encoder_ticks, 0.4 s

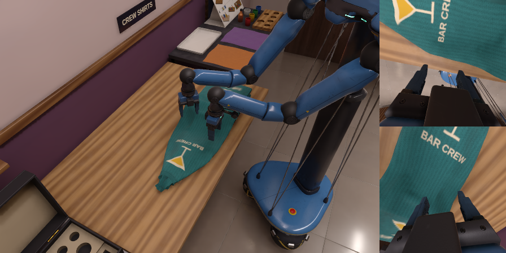R joints 5 29 79 0 -108 -88, 599 -258 150, 0 0 -100, 99 -12 0, 70. L joints -32 32 74 0 -106 -15, 539 -71 156, 0 0 -100, -73 -68 0, 70. Torso joints 748. Base. Camera 953 796 1144, -23 -67 -70, -94 35 -3
2102,2374,2946,2049,824,1046,70,1684,2417,2887,2047,839,1875,70,748,0,0,2048

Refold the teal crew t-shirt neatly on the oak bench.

2093,2408,2894,2048,841,882,70,1668,2442,2844,2047,858,1890,70,748,0,0,2048
